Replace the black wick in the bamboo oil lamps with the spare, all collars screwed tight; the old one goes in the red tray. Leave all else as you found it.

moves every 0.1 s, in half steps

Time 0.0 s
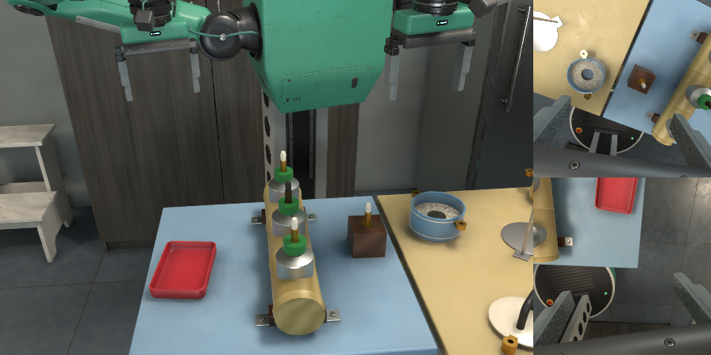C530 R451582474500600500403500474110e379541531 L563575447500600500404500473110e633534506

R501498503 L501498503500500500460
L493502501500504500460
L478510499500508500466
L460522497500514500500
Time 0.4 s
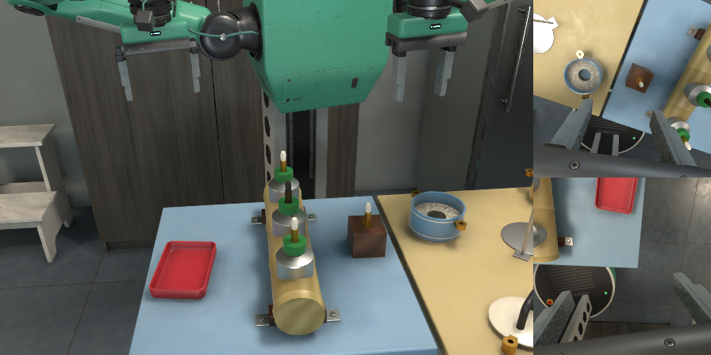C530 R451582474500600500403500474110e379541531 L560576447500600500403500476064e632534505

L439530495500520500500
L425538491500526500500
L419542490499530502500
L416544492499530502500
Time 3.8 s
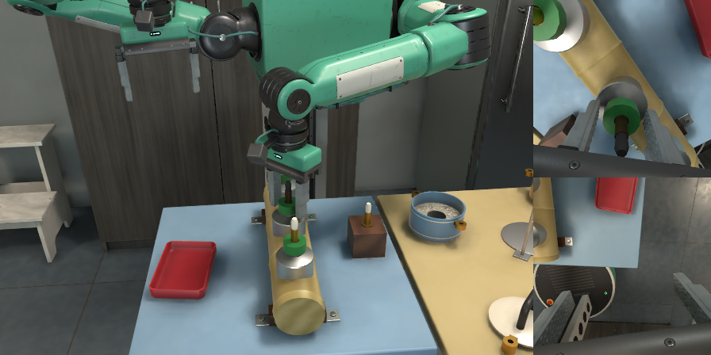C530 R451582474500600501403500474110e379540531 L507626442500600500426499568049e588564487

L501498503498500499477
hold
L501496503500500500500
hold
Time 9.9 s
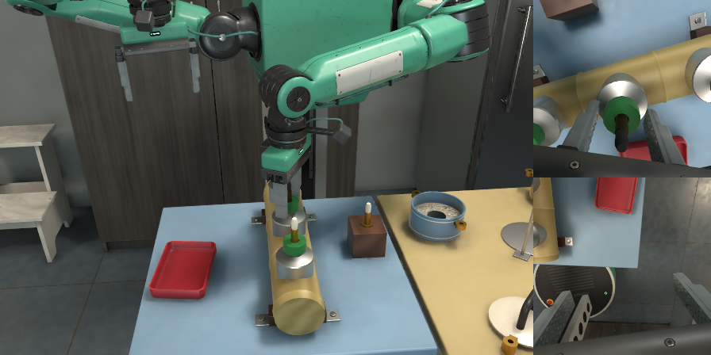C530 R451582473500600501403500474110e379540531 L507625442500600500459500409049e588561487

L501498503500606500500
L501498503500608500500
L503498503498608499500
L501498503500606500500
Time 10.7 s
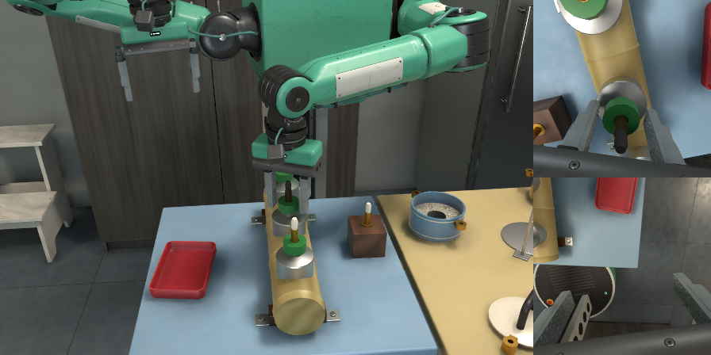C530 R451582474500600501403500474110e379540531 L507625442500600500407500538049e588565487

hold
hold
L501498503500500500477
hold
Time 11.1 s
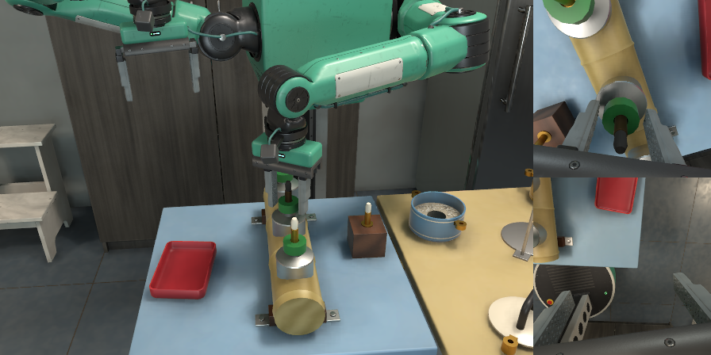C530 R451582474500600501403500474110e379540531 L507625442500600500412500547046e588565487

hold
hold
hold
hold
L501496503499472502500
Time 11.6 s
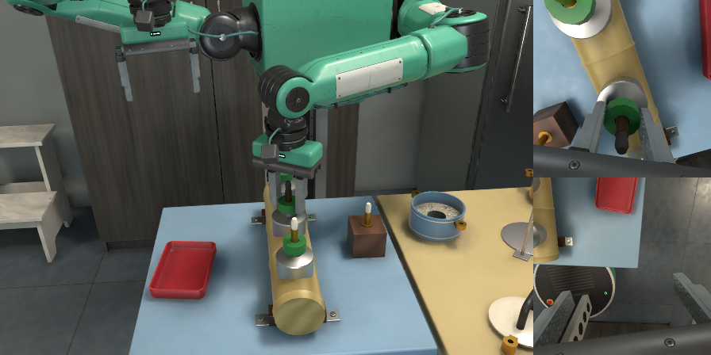C530 R451582473500600501403500474110e379541531 L507625442500600500411500545036e588565487

L501496503499442502500e496490500
L501496503500418500500
L500496504500402500500
L498496504499394502500
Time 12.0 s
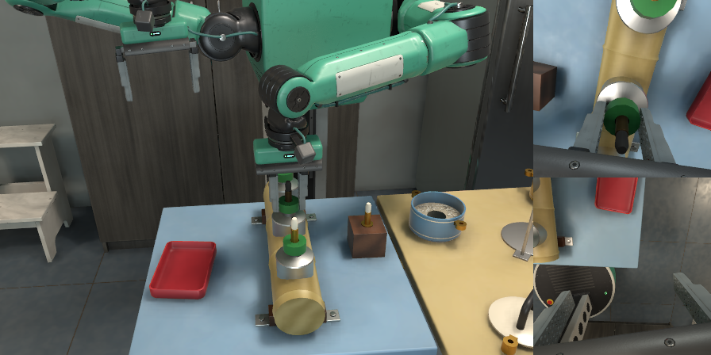C530 R451582473500600501403500474110e379541531 L507625442500600500400500491036e588563487

L498496504500394500500
L500496504500394500500
L499496502500392500500
L499496502500392500500
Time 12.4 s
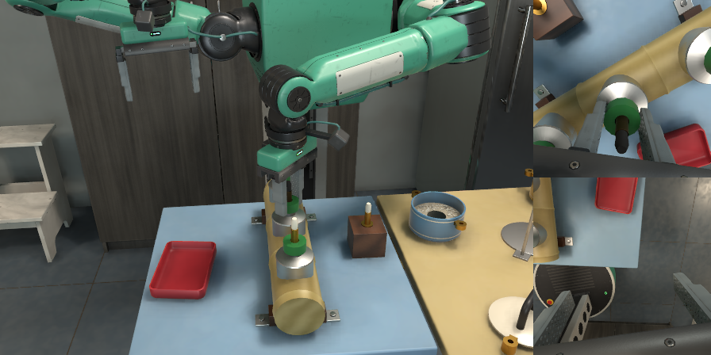C530 R451582474500600501403500474110e379541531 L507625442500600500447500415036e588561487

L499496502500394500500
L499496502500394500500e494484504
L499496502500392500500
L499496502500392500500
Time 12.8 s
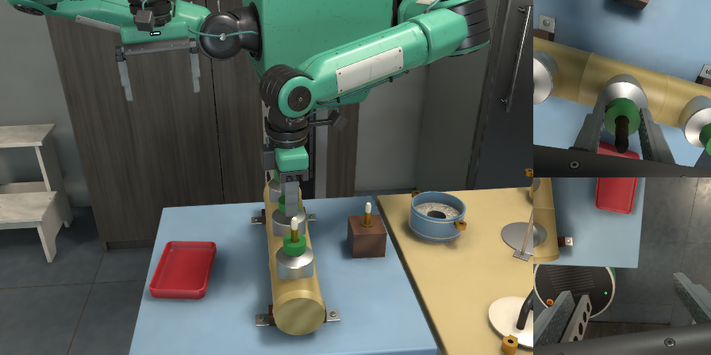C530 R451582474500600500403500474110e379541531 L507625442500600500525500403036e587558488

L499496502500394500500
L499496502500394500500
L499496502500392500500e487480505
L499496502500392500500
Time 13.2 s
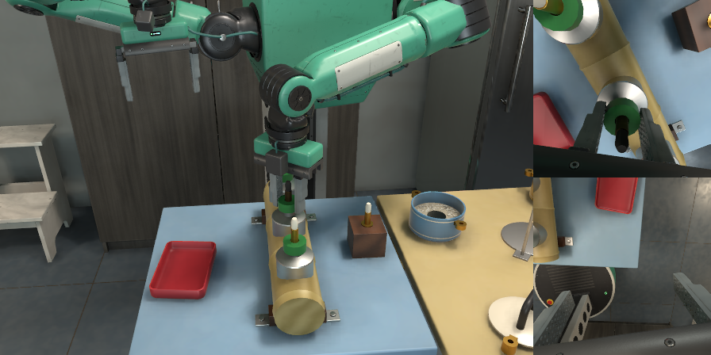C530 R451582474500600501403500474110e379541531 L507625442500600500582500443036e586554489

L499496502500394500500
L499496502500394500500
L499496502500392500500
L499496502500392500500
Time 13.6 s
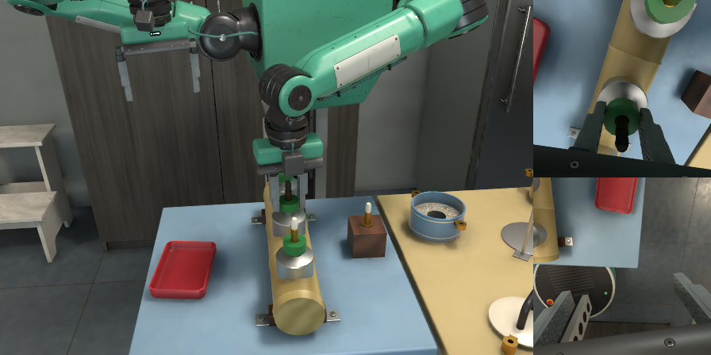C530 R451582474500600501403500474110e379541531 L507624442500600500595500531036e584550490

L501496503500394500500
L501496503500394500500
L501496503500392500500
L501496503500392500500e478474510
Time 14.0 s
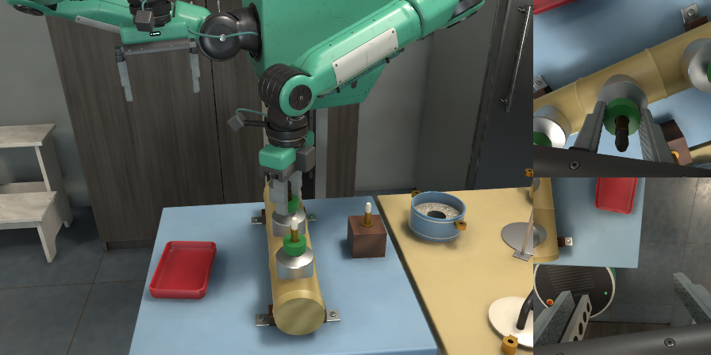C530 R451582473500600501403500474110e379541531 L507624442500600500552500586035e582545492

L501496503500396500500
L501496503500412500500
L501496503500432500513
L501498503500460500500
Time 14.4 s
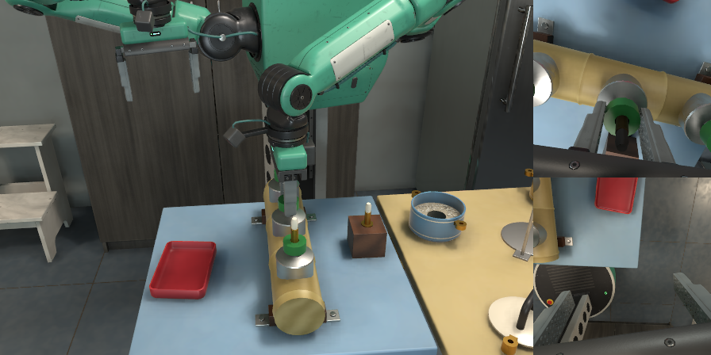C530 R451582473500600501403500474110e379540531 L507624442500600500484500599046e579540494

hold
hold
L504496502500506500500
L502498501500528500500
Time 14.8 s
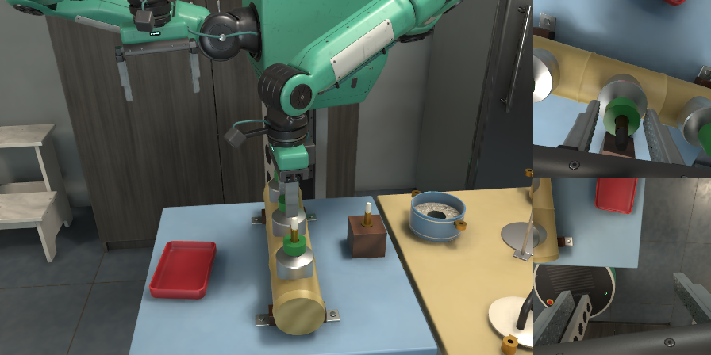C530 R451582474500600501403500474110e379540531 L507624442500600500483500599048e579540494

L501498503500554500500
L501498503500580500500
L503498503500598500500
L501498503500606500500
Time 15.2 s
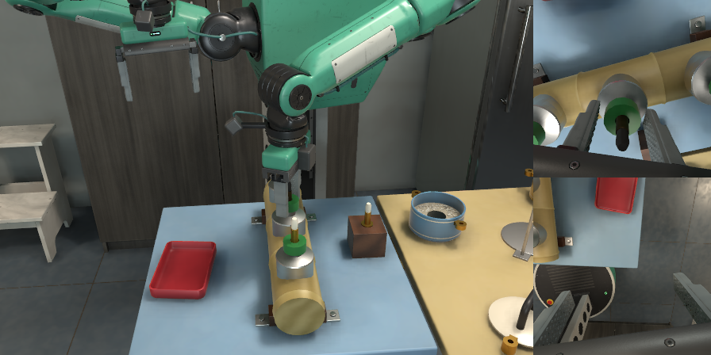C530 R451582474500600501403500474110e379540531 L507624442500600501548500588049e581544492

L501498503500608500500
L501498503499606502500
L501498503499606502500
L501498503500608500500
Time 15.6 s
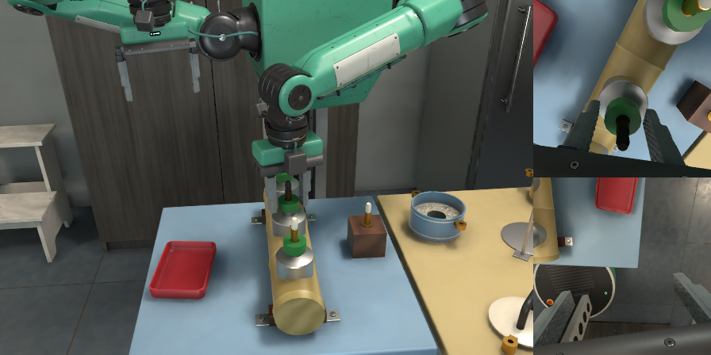C530 R451582474500600501403500474110e379540531 L507624442500600500597500525049e584549490

L501498503498608499500
L501498503500606500500
L501498503500606500500
L501498503499606502500
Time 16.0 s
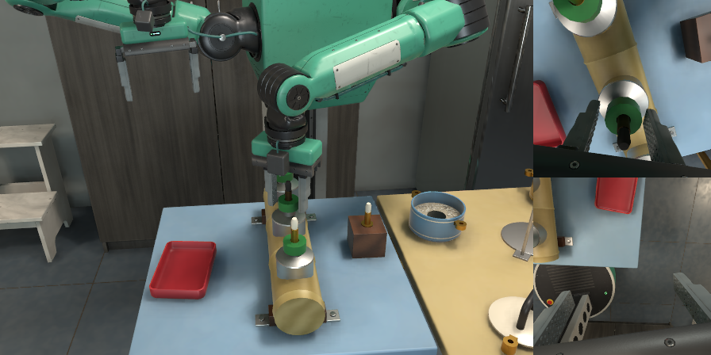C530 R451582474500600500403500474110e379540531 L506624442500600500585500447049e586554489

L503498503499606502500
L504498502500608500500
L501500503500608500500
L499498502500606500500
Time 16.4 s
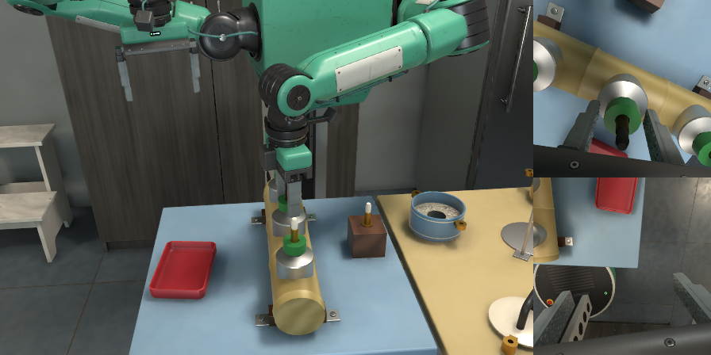C530 R451582474500600501403500474110e379540531 L507624442500600500529500404049e587558488

L501498503500606500500
L501498503500608500500
L501498503499608502500e496506498
L501498503499606502500
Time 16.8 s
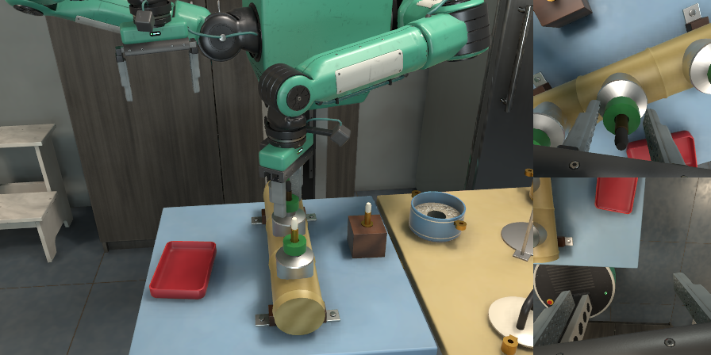C530 R451582473500600501403500474110e379541531 L507624442500600500450500413049e588560488

L501498503500606500500
L501498503500608500500
L501498503500608500500
L503498503498606499500
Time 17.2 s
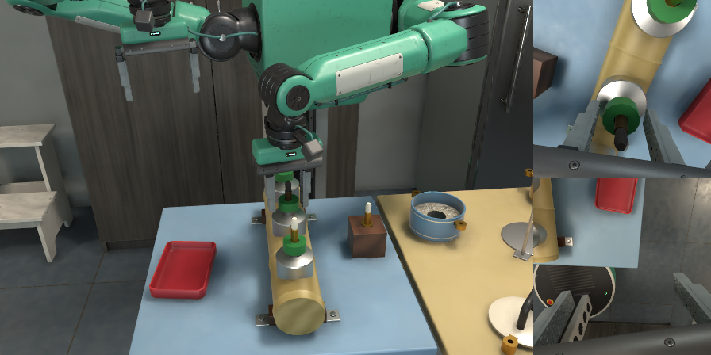C530 R451582473500600501403500474110e379541531 L507624442500600500401500487049e588563487

L501498503500604500500
L501498503500588500500
L501498503500568500500
L501498503500538500500
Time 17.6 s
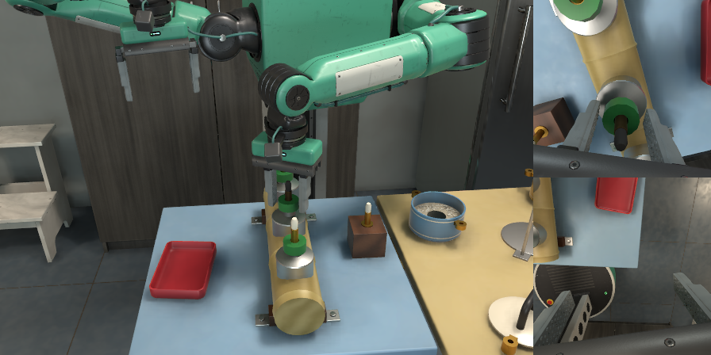C530 R451582474500600501403500474110e379541531 L507624442500600500411500545048e588564487

hold
L501498503500502500500
L504498502500500500477
hold
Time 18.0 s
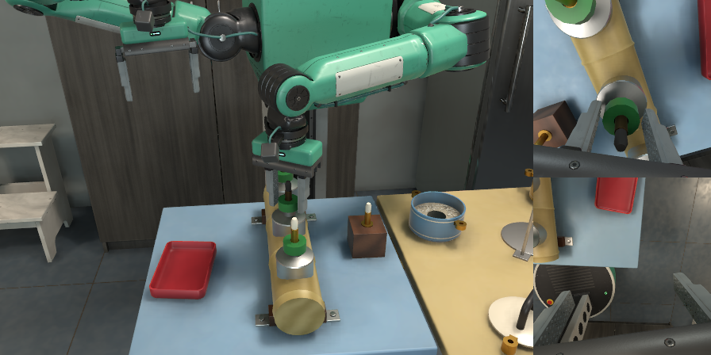C530 R451582474500600501403500474110e379541531 L507624442500600500412500547037e588565487

L501498503
hold
hold
hold
L501496503499474502500
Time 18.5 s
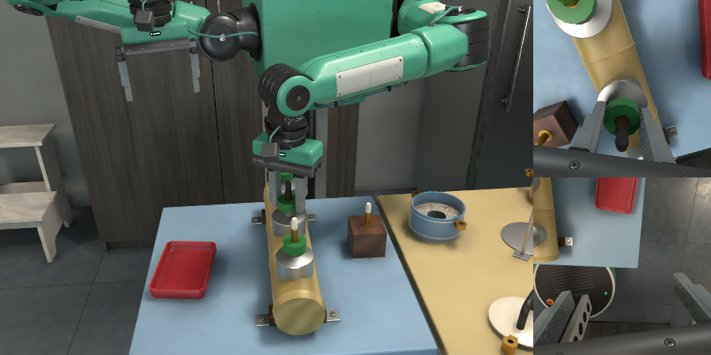C530 R451582473500600501403500474110e379541531 L507624442500600500410500544036e588565487

L501496503499444502500
L501496503500418500500
L501496503500402500500
L500496504500394500500
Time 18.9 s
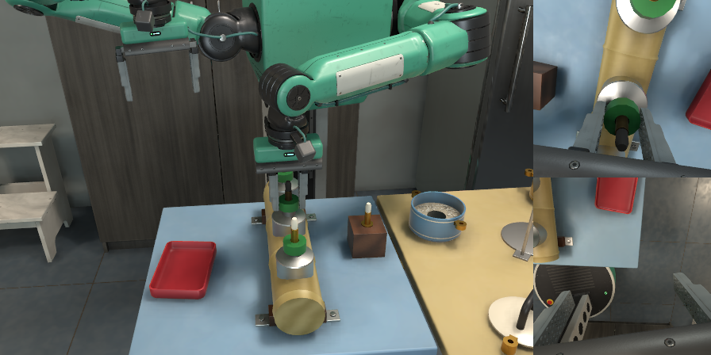C530 R451582473500600501403500474110e379541531 L507624442500600500400500491036e588563487

L498496504500392500500
L498496504500394500500
L499496502500394500500e492484503
L499496502500392500500
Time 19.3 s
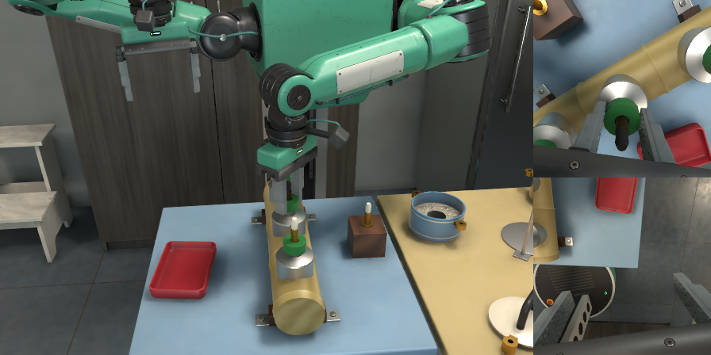C530 R451582474500600500403500474110e379541531 L507624442500600500447500415036e588561488

L499496502500392500500
L499494502500394500500
L499494502500394500500
L499494502500392500500
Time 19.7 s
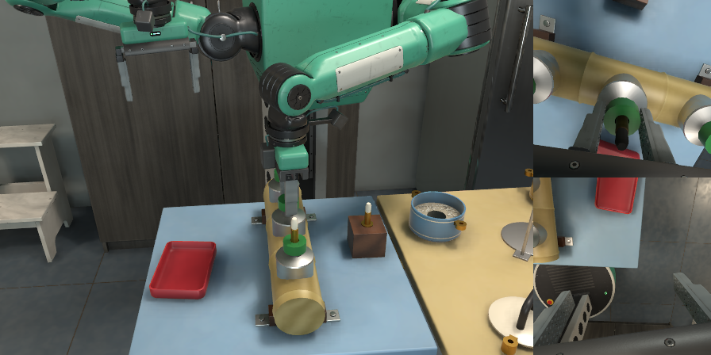C530 R451582473500600501403500474110e379541531 L507624442500600500525500403036e587558488

L499494502500392500500
L501496503500394500500
L501496503498394499500
L501496503500392500500e489478506
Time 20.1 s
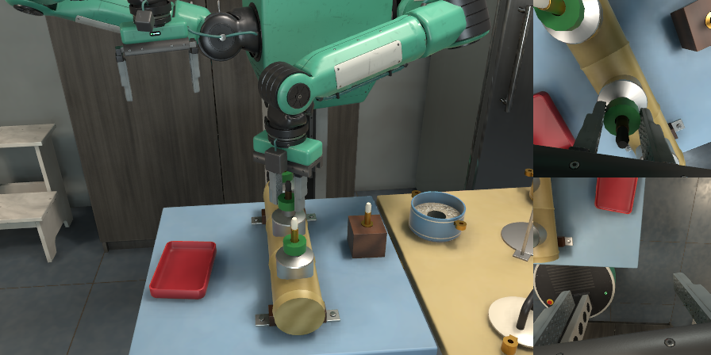C530 R451582474500600501403500474110e379541531 L507624442500600500582500443036e586554489

L501496503500392500500
L501496503500394500500
L502498501498394499500
L502498501500394500500
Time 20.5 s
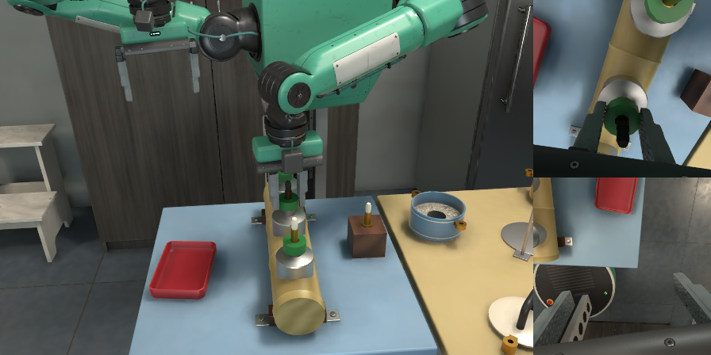C530 R451582474500600501403500474110e379541531 L507623442500600500595500531036e584549490

L501496503500394500500
L501496503500392500500
L501496503500392500500
L501496503500394500500
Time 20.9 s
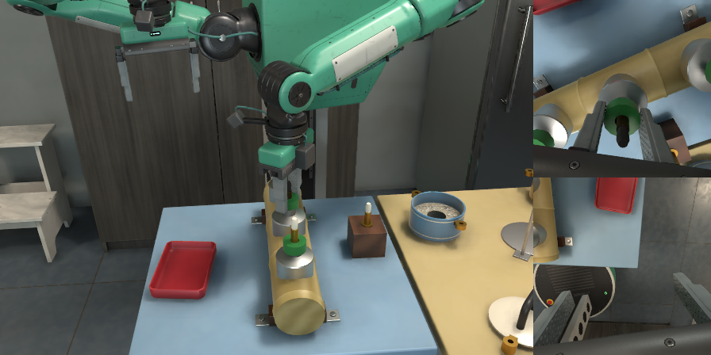C530 R451582474500600501403500474110e379541531 L507623442500600500543500590036e582545492

L503498503500396500500
L503498503500410500500
L501496503500432500500
L501496503500462500500
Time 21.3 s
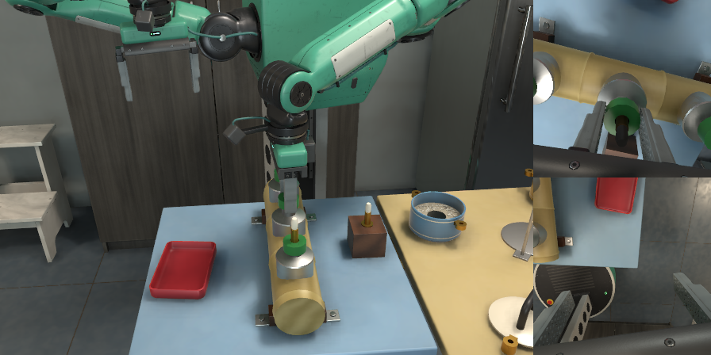C530 R451582474500600501403500474110e379540531 L507623442500600500484500599036e580541493

hold
hold
L501482503
L501464503
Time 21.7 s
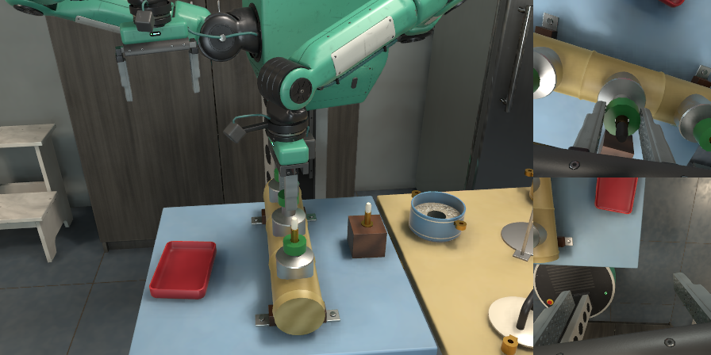C530 R451582473500600501403500474110e380540531 L507622442500600500482500598036e580540494

L502448501
L504440502
L505442502
L508448506
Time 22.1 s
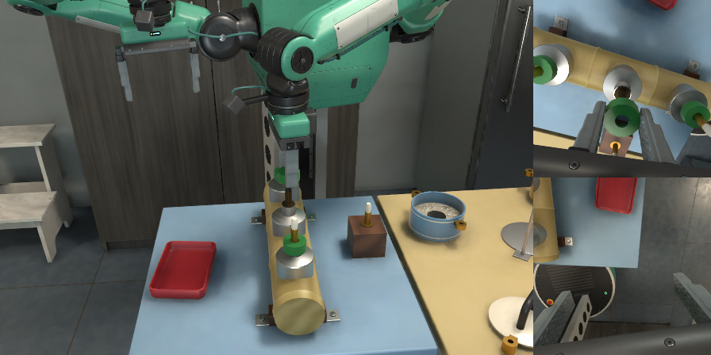C530 R451582474500600501403500474110e379540531 L507609442500600500482500598036e581534496

L528456515
L553464523e547460517
L575472533500502500500
L589478541
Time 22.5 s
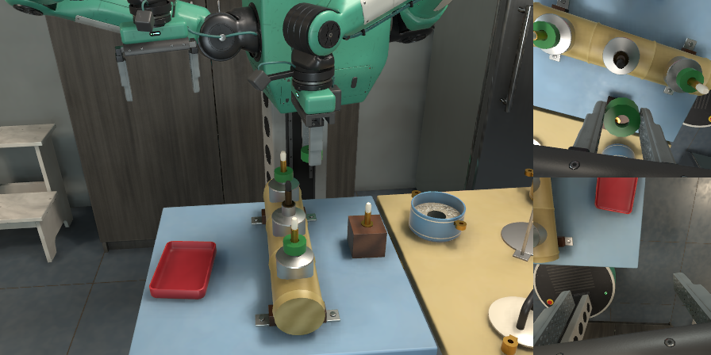C530 R451582474500600501403500474110e379540531 L520602448500600500483500599036e591525500

L594484544
L595488542
L593490541501502498500
L593492543
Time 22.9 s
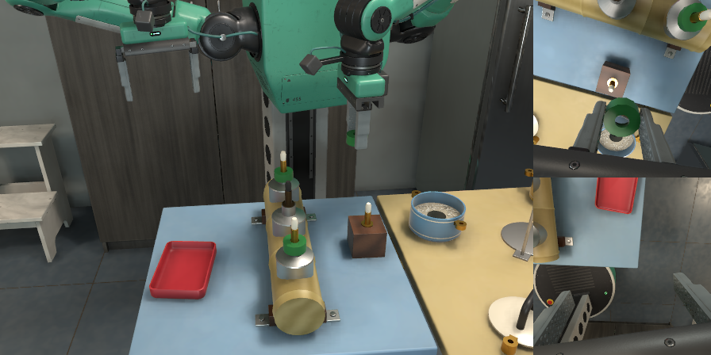C530 R451582474500600501403500474110e379541531 L538600456500600500484500599036e611518507

L594492544
L595494542502502501500
L595494542
L595496542
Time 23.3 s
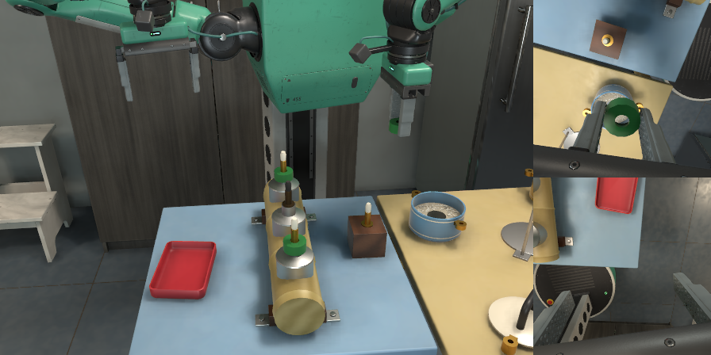C530 R451582474500600501403500474110e379541531 L558599465499600500485500599036e630516517

L593496543501502498500
L591496542
L582496538
L568496530
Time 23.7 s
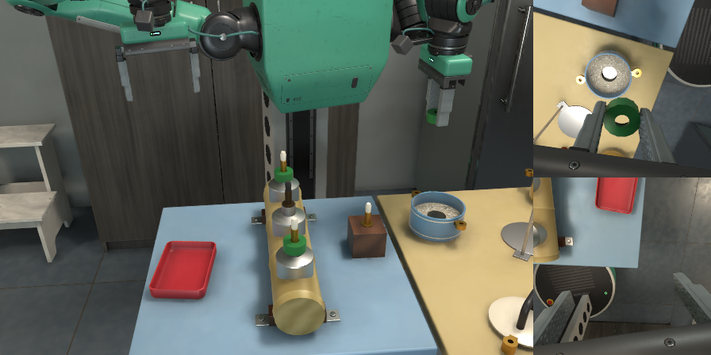C530 R451582474500600501403500474110e379541531 L580598474500600500486500599036e647516529

L548498521
L530498516500502500500
L516498509
hold
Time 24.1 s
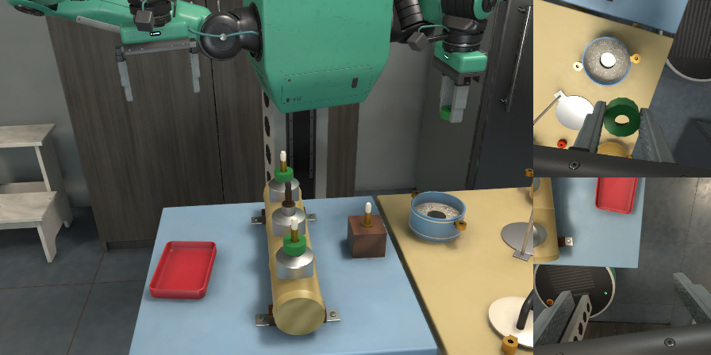C530 R451582474500600501403500474110e379541531 L585598476500600500487500599036e653517534

hold
hold
hold
R501500503500502500500
R498502504498504499500
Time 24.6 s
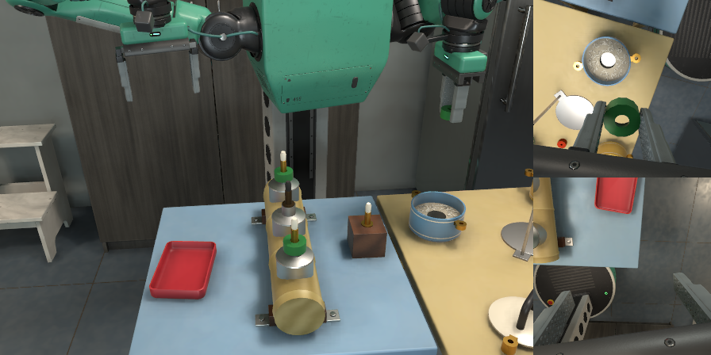C530 R451583473500600501403500475110e379541531 L585598476500600500487500599036e653517534

R495506502499506497500
R493508501500508496500
R494512499500512496500e493520501
R494516499500514496500e492522503
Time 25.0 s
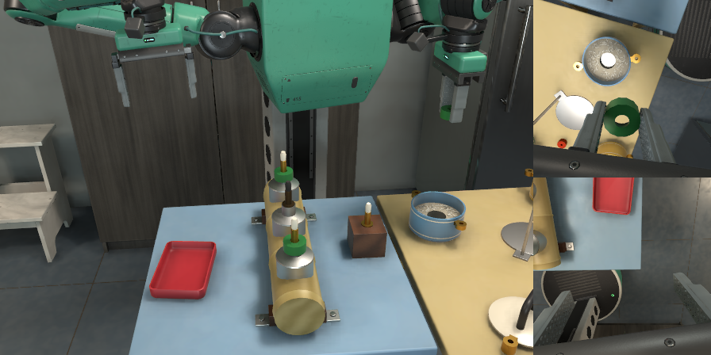C530 R449585473503600500402503482110e377546531 L585598476500600500487500599036e653517534

R494520499500514496500 L503500503
R495524498501516494500
R497526497501516494500
R502530496501516494500e491550490
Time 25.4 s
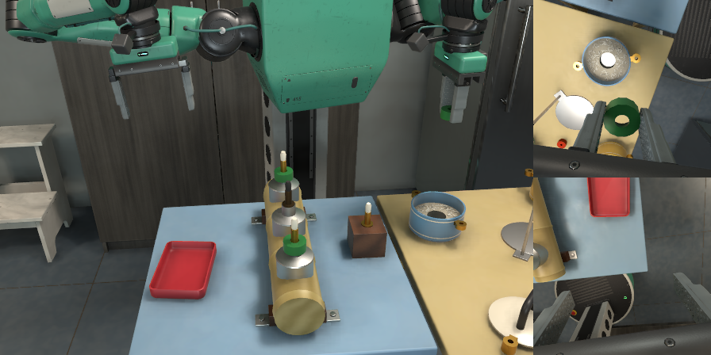C530 R448590472508600500401508493110e375555531 L585598476500600500487500599036e653517534

R509532495501518494500e495556481
R516534494501518492500e497562477
R521536492501516492500e503564469
R528534491501516494500e507566459
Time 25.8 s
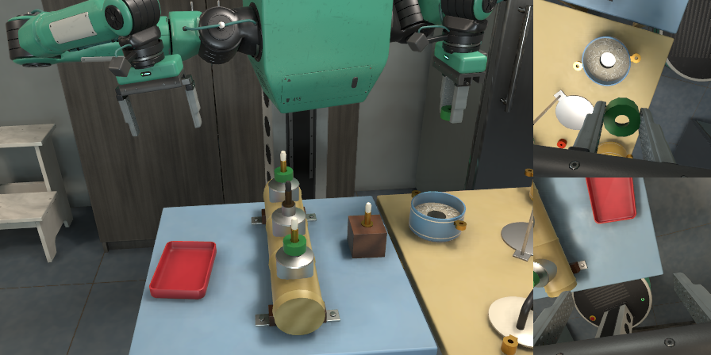C530 R452599469514599500401514507110e374568527 L585598476500600500487500599036e653517534

R537534490502514495500e511570450
R546532490502512495500e519566443
R556528487500512496500e525554439
R562524488498510499500e532546431
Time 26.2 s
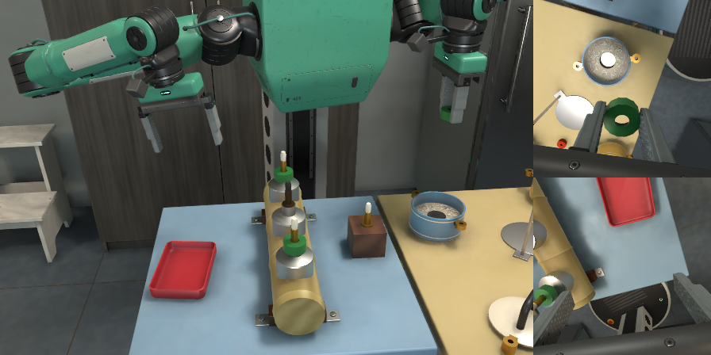C530 R463606466517599499403517517110e378581515 L585598476500600500487500599036e653517534

R567518488497508501500e539538426
R570514489497506503500e542528425
R574510491494506504500e550516421
R575506494493506506500e552504422 L501498503
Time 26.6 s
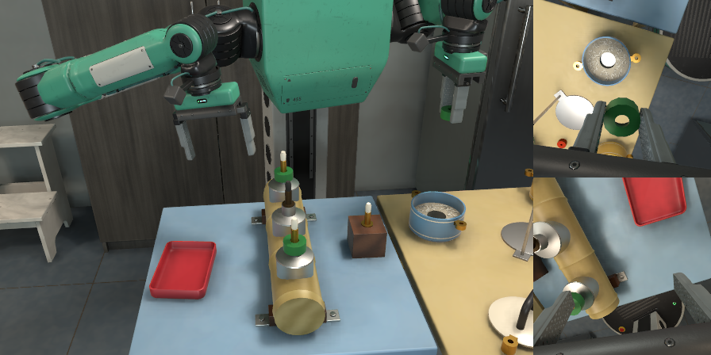C530 R476609464514599496403515521110e387587499 L585598476500600500487500599036e653517534

R574500496490504507500e555494424
R571496497487504510500e559484426
R569494498484504511500e559472430
R564492500484504511500e561460437
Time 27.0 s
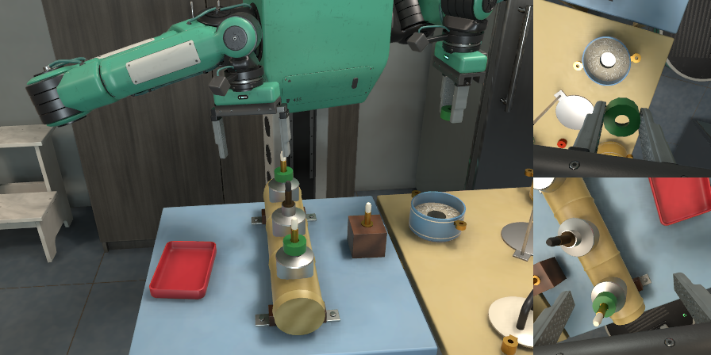C530 R492609462507599486403510523110e400583482 L585598476500600500487500599036e653517534

R557488499482504512500e563452442
R553486499479504513500e562446449 Le500502496
R546486500479504513500e559444456
R539486500477504512500e557442464
